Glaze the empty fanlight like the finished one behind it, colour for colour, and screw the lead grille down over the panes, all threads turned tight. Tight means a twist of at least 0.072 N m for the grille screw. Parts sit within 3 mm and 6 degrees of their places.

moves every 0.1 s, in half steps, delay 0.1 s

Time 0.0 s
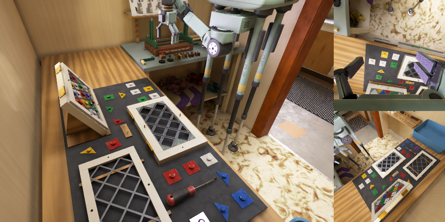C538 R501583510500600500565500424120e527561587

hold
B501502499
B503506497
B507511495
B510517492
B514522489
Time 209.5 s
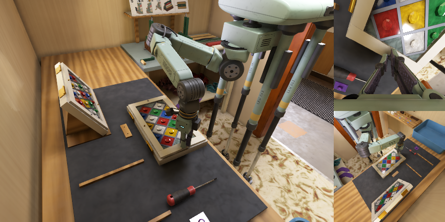C538 R519641373500600500559500581007e491563457

R501502498500530500500
R500500500500512500500
hold
hold
hold
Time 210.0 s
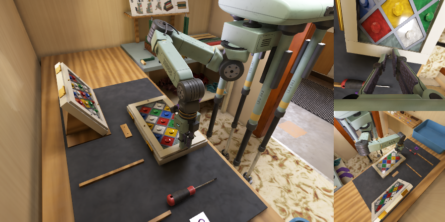C538 R519641373500600500579500561015e492560457

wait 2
R502500501500472500500e494516501
R503500502500442500500
R503500502500414500500
R502500504500396500500
R503502507500386500500
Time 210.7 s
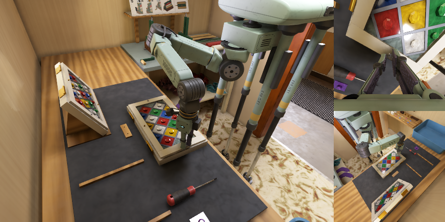C538 R519641373500600500541500591015e491564457

R501500506498384499500
R498500506500382500500
R498500506500384500500e491536506
R497500505500382500500
R495500504500382500500
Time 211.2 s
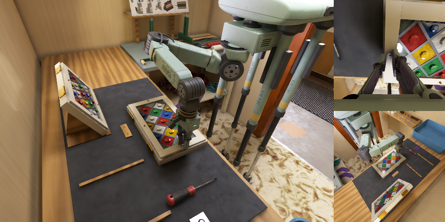C538 R519641375500600500431500573015e488575459

R495500504500382500500
R493500503498382499500
R494500501500382500500
R493500500500382500500
R495502497500380500500
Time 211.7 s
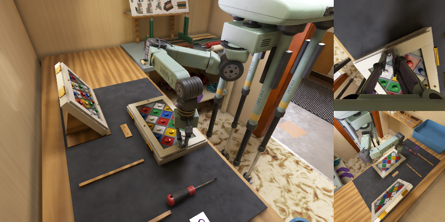C538 R517641375500600500404500473015e487581460

R495502497500384500500
R496500495500382500500e495528497
R496500495500382500500
R497500493500384500500
R497500493500382500500
